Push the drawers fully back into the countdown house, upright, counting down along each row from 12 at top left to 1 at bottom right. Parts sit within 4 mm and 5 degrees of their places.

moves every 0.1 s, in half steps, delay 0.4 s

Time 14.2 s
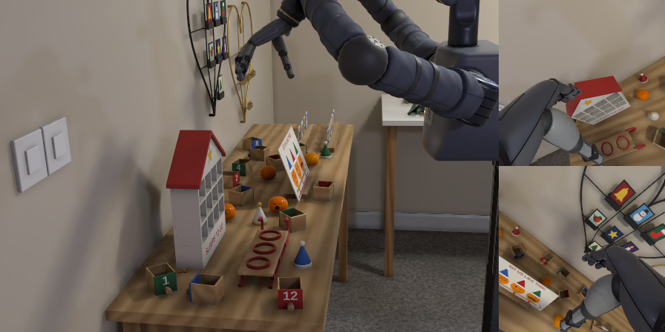C517 R542545751500600500401500511096t515488623i521606624m504606625r487607622l472604602e618545787 L508559633500600500599500488096t515512623i521394624m504394625r487393622l472396602e554543559

hold
B505500500
B518500500
B534500500
B545500500
B547500500
B540500500
B526500500
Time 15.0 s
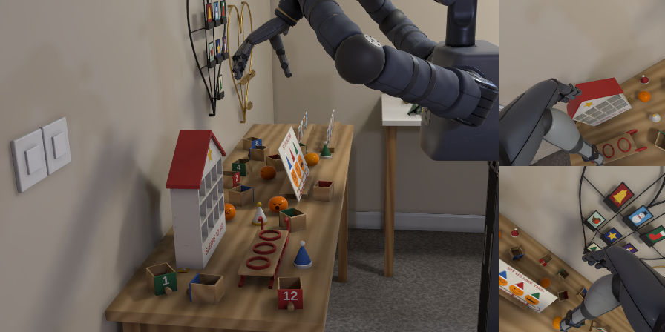C517 R541545751499600500401499511096t515488623i521606624m504606625r487607622l472604602e615545787 L507559633499600500599501488096t515512623i521394624m504394625r487393622l472396602e550543559

B510500502
B500500513
B498500532
R499498496 L501500496 B499500548
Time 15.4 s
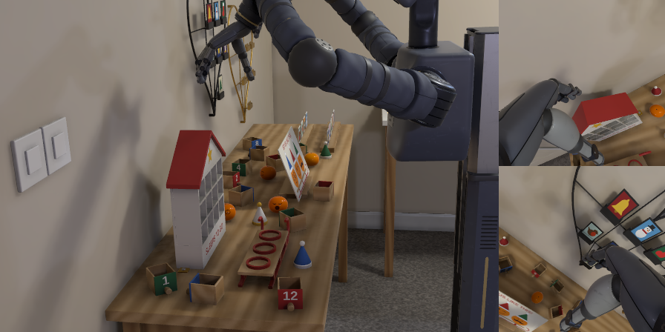C517 R517546754501600500401501511096t515488623i521606624m504606625r487607622l472604602e596545790 L483560636501600500599499488096t515512623i521394624m504394625r487393622l472396602e532543561

R488502493 B500500554
L492504494 B501500550
B501500537
R507498504 L507496504 B500500518
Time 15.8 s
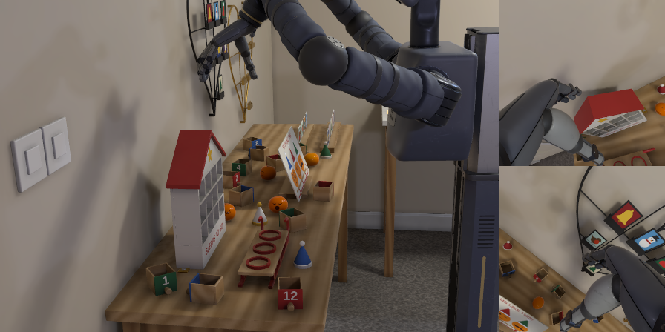C517 R513545748499600500400499505096t515488623i521606624m504606625r487607622l472604602e588545789 L487559628500600500600500495096t515512623i521394624m504394625r487393622l472396602e533543558

R506500507
R502502508 L500500506
hold
hold
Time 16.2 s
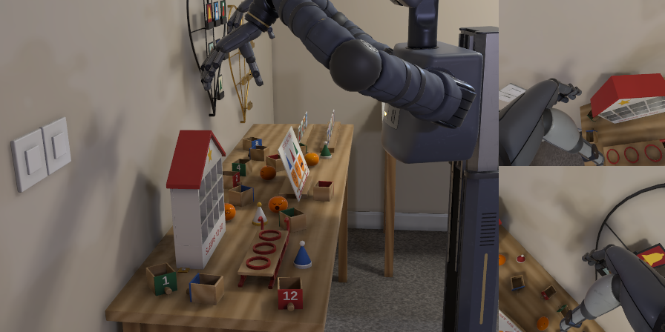C517 R500545731500600500400500492096t515488623i521606624m504606625r487607622l472604602e568545782 L490560609500600500600500508096t515512623i521394624m504394625r487393622l472396602e548543546

hold
L502498499
hold
hold
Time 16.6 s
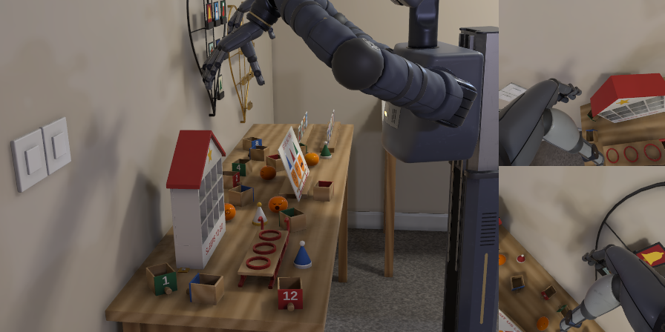C517 R500546733500600500400500492096t515488623i521606624m504606625r487607622l472604602e568545782 L490559610500600500600500508096t515512623i521394624m504394625r487393622l472396602e549543546

hold
hold
hold
Li501500500r500516501l500505502
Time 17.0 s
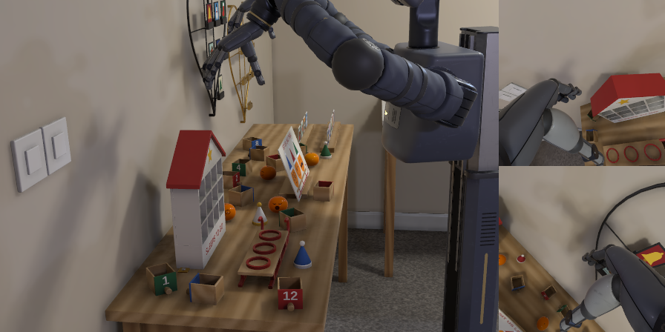C517 R501545733500600500400500492096t515488623i521606624m504606625r487607622l472604602e568545782 L490559610500600500600500508096t515512623i521394624m504394625r487393622l472396602e549543546

Li502500500m501500500r500543492l502529507
Lm502500500r502563465l506558492
Li502500500r503550448l507559464
Lr503524456l505535455
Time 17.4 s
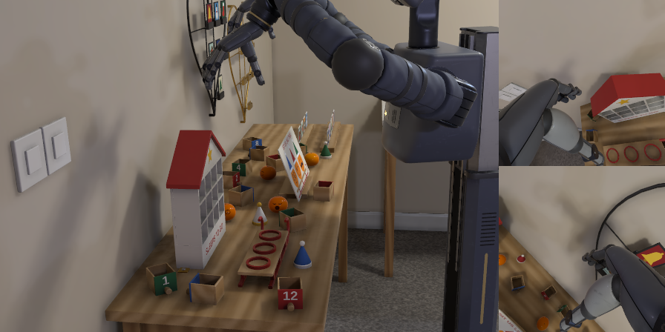C517 R501545732500600500400500492096t515488623i521606624m504606625r487607622l472604602e568545782 L490559610500600500600500508096t515512623i521394624m504394625r487393622l472396602e549543546

Lr501504478l501509465
hold
Lt500498501i500504501m500502500r500499496l500500494
L502514485504500501500t500489501i500514501m500511500
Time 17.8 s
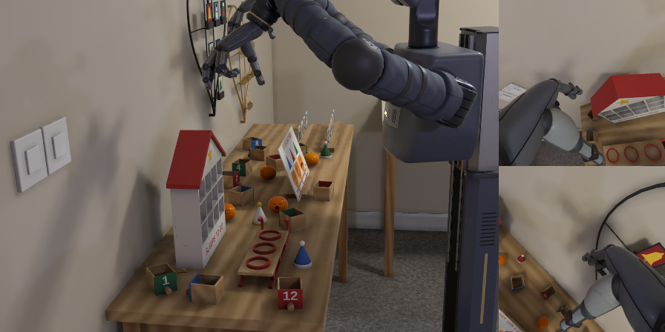C517 R500545732500600500400500492096t515488623i521606624m504606625r487607622l472604602e568545782 L490559610500600500600500508096t515512623i523395624m506394625r489456591l477452596e549543546

L507534467509502502500t500489501i500514501m500512500
L511556449513504503500t500488501m500512500r500500499
L514570440516504504500t500495500m500505500
L518578437516502504500m500501500
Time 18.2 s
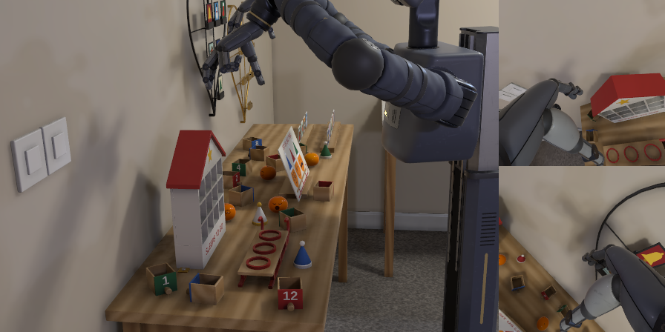C517 R500545732500600500400500492096t515488623i521606624m504606625r487607622l472604602e568545782 L490559610500600500600500508096t515512623i524395625m506394625r490460569l478461561e549543546

L518582439514502505500t500491500i500505500m500504500r500500498l501500499
L521582442513504503500t500498500i500501500m500501500r499500500l501500500
L521582442513504503500t500491500i500504500m500505500r500500499l501499499
L521582440511502503500t500503500i500498500m501500500r500500501l500500501e591534460
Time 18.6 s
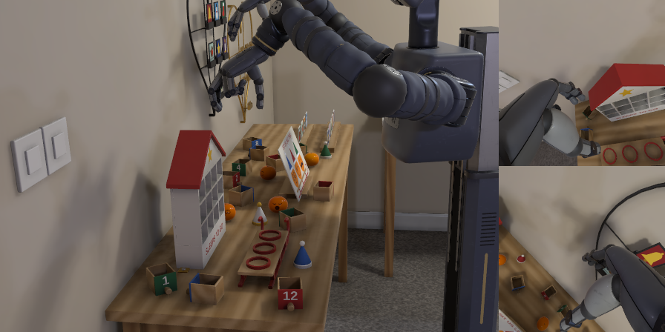C517 R500545732500600500400500492096t515488623i521606624m504606625r487607622l472604602e568545782 L493573599498599510600502506075t515499625i524409626m506408625r490460566l478461560e557554534

L523582440511502501500
L524580444513502501500m500499500
L524582444513502501500
L523582442511502501500
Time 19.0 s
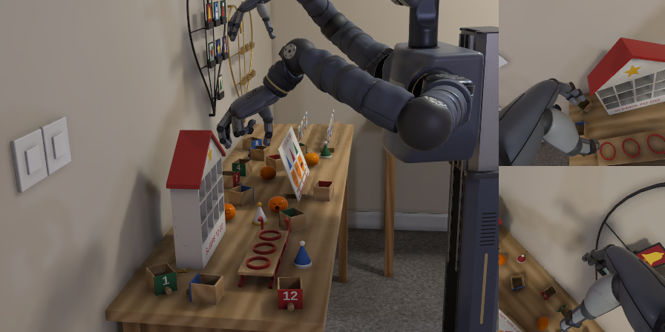C517 R500545733500600500400500492096t515488623i521606624m504606625r487607622l472604602e568545782 L496588588496598519600504504068t515494625i524412626m506410625r490460566l479461559e575567522

L525582441510502499500
L526582443512504499500
L526580443512504499500
L528580443512502497500
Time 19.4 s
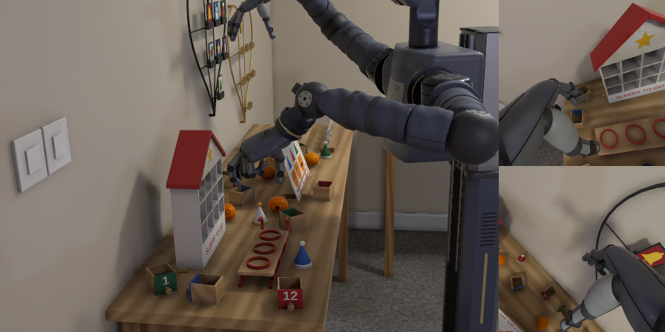C517 R501545732500600500400500492096t515488623i521606624m504606625r487607622l472604602e568545782 L502609574495596529600505502071t515496625i524410626m506410625r490460566l479461560e594572516

L528580444513502496500
L528580444515504496500
L528580444515504496500
L523568454514504498500
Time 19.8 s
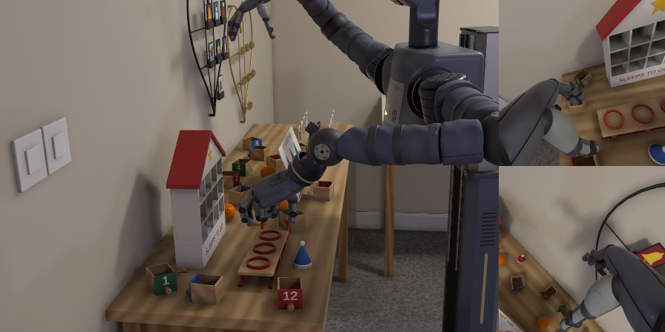C517 R501545732500600500400500492096t515488623i521606624m504606625r487607622l472604602e568545782 L507624563496593536600504500072t515496625i524410626m506410625r490460566l479461560e607573515

L516550469512504499500
L508528485
hold
hold
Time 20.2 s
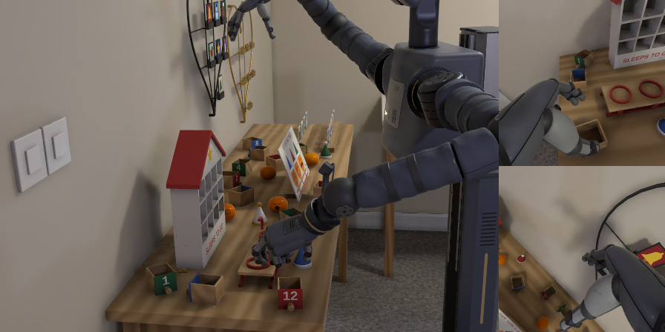C517 R501545732500600500400500492096t515488623i521606624m504606625r487607622l472604602e568545782 L514644550501588548600500498072t515497625i524410626m506410625r490460566l479461560e611573515

hold
hold
hold
L502518499t500496500i500504500m500505500
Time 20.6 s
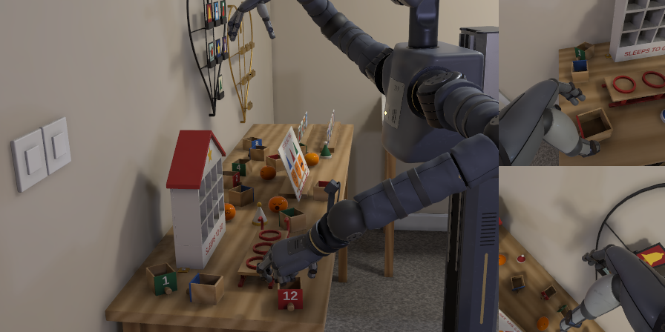C517 R500545732500600500400500492096t515488623i521606624m504606625r487607622l472604602e568545782 L516649547502586551600500497072t515497625i524410626m506410625r490460566l479461560e610574515

L502534499
L502542499t500496500i500504500m500505500
L500540500t500496500i500504500m500505500
L500532500t500496500i500504500m500505500
L500518500t500496500i500504500m500505500
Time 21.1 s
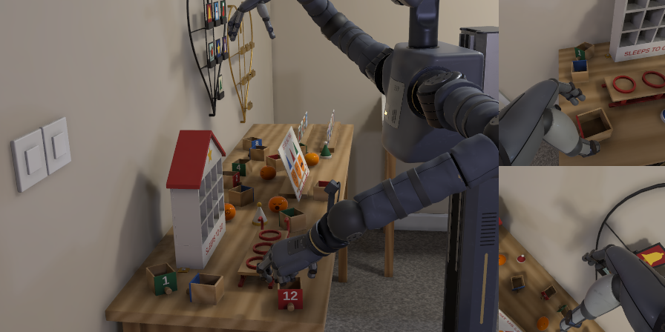C517 R501545732500600500400500492096t515488623i521606624m504606625r487607622l472604602e568545782 L516650547502586551600500497071t515496625i524411626m506411625r490460566l479461560e610574515

L500508500t500496500i500505500m500505500
L500502500t500496500i500505500m500505500
Lt500496500i500505500m500505500
Lt500496500i500505500m500505500
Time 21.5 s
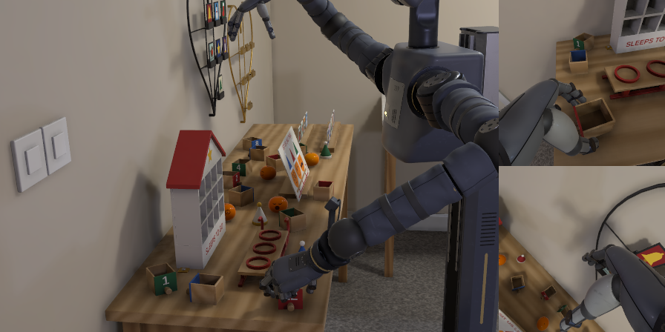C517 R500545732500600500400500492096t515488623i521606624m504606625r487607622l472604602e568545782 L516658547502586551600500497061t515492625i524416626m506417625r490460566l479461560e606576515

Lt500501500i500506500m501500500
Lt500499500i500501500m500501500
Lt500492499i500502499m500503499r500500499l500500499
Lt501484498i499505499m500507498r500500497l501500497
